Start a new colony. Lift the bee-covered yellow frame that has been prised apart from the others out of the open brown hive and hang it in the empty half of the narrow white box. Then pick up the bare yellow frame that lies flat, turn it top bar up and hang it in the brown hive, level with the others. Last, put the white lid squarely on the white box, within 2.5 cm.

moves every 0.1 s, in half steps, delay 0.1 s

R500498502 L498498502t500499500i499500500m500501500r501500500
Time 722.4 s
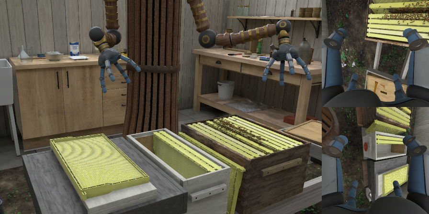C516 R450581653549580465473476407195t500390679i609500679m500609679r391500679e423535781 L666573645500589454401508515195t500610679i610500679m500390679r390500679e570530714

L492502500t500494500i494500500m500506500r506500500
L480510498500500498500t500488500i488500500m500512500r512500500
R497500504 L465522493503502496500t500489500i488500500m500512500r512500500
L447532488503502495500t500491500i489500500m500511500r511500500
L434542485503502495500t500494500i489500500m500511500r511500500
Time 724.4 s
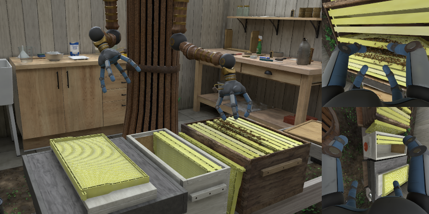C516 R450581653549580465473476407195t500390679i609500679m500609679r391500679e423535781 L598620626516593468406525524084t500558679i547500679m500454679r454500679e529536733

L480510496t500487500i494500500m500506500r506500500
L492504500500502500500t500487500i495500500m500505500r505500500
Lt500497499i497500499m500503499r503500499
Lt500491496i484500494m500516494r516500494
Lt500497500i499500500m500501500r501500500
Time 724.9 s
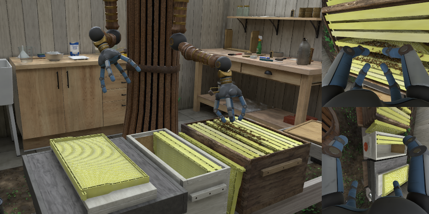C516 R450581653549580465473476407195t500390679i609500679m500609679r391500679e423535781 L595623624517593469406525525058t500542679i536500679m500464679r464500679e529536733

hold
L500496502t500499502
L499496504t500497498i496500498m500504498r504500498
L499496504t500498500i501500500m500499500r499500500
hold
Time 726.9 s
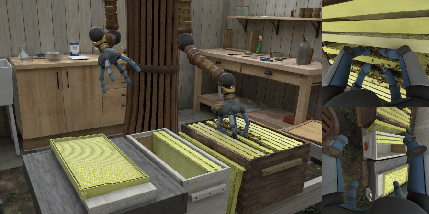C516 R450581653549580465473476407195t500390679i609500679m500609679r391500679e423535781 L599643617517594469406525524051t500536679i535500679m500465679r468502678e539536723

Lr494497502
Lr494497502
Rt500503500i498500500m500498500r502500500 Lt500497500i498500500m500502500r499498501
Rt500508500i492500500m500492500r508500500 L503502505t500495500i496500500m500504500r503499501
Rt500512500i488500500m500488500r512500500 L503504505t500495500r504499500
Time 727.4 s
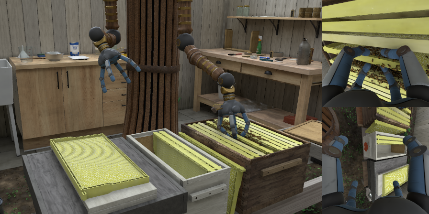C516 R450581653549580465473476407195t500392679i608500679m500608679r392500679e423535781 L599643617517593469406526524049t500534679i535500679m500465679r467501679e539536723

Rt500510500i489500500m500489500r511500500 L504504503t500495500i495500500m500505500r504499500
Rt500508500i489500500m500489500r511500500 L502504502t500495500i495500500m500505500r505499500
Rt500505500i489500500m500489500r511500500 Lt500495500i501500500
Rt500505500i489500500m500489500r511500500 L502500502t500495500i501500500m500505500r504499501
Rt500506500i489500500m500489500r511500500 Lt500495500m500499500r504499500
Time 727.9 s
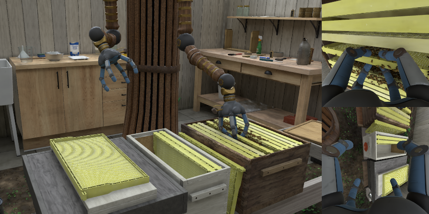C516 R450581653549580465473476407164t500406679i590500679m500590679r410500679e423535781 L599644618517593469406526524036t500526679i531501679m500471679r474501679e539536722

Rt500507500i489500500m500489500r511500500 L500498502t500497500m500499500r505499500
Rt500508500i489500500m500489500r511500500 Lt500500499r506500500
Rt500508500i489500500m500489500r511500500 Lr505500500
Rt500509500i489500500m500489500r511500500 Lt500496498i495500498m501505498r503501498
Rt500509500i489500500m500489500r511500500 Lt500490496i489500495m501512495r509501494
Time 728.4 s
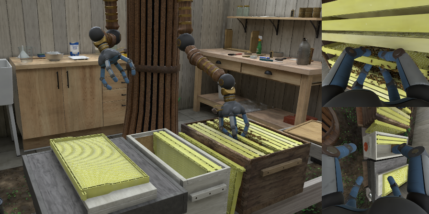C516 R450581653549580465473476407137t500418679i574500679m500574679r426500679e423535781 L599644618517593468406526524035t500525679i532500679m500470679r479499680e539536722

Rt500509500i488500500m500488500r512500500 Lt500486494i483500492m500518491r515501490
Rt500509500i488500500m500488500r512500500 Lt500487494r516501490
Rt500510500i488500500m500488500r512500500 Li487497494m502516492
Rt500511500i487500500m500487500r513500500 Lt500491495i490496496m504515493r514503492
Rt500512500i487500500m500487500r513500500 Lm505515493
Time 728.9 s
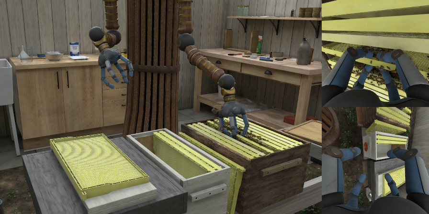C516 R450581653549580465473476407105t500432679i557500679m500557679r443500679e423535781 L599645618517593468406526524025t500519677i525503676m497475677r481498677e539536722

Rt500512500i487500500m500487500r513500500 L500492502i490495496r514505492
Rt500513500i487500500m500487500r513500500 L498480502
Rt500513499i488500499m500488499r512500499 L498466502
Rt500513499i494500499m500494499r506500499 L499454504
Rt500513500i495500500m500495500r505500500 L499440504t500492496i490493495m506514492r514506492
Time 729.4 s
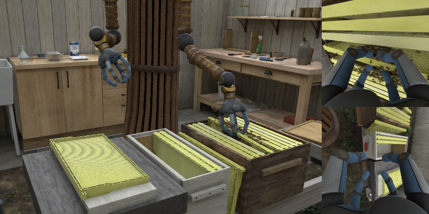C516 R450581653549580465473476407068t500451679i539500679m500539679r461500679e423535781 L599640617517593468406526524024t500519677i526503677m497475677r481498677e538536723

Rt500505500i499500500m500499500r501500500 L497426504
R498498502t500501499i492500498m500492498r508500498 L500414502
R491496492502506498500t500502500i499500500m500499500r501500500 L500412502
R483494480505512497500t500503499i497500499m500497499r503500499 L500410502t499492496i490492495m507514492r514506492
R474490464507518495500t500507498i493500497m500493497r507500497 L500410502
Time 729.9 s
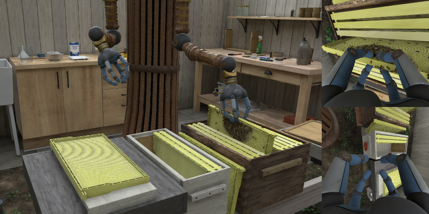C516 R449581651549580465470477407054t500460678i533500678m500533678r467500678e423535780 L599619618517593468406526524024t500519677i526503677m497476677r481498677e534537728

R465486452509524496500t500501501i502500501m500502501r498500501 L498410502
R458482443511530494500t500500501i499500500m500500501r501500500 L498412502t499492496i490491495m508514493r514507492e495500495
R456480436512532492500t500503499i496500498m500496498r504500498 L500410502
R454480434514534493500t500501500i502500500m500502500r498500500 L502410502
R454480436513534494500i504500502m500504501r496500502 L498410500
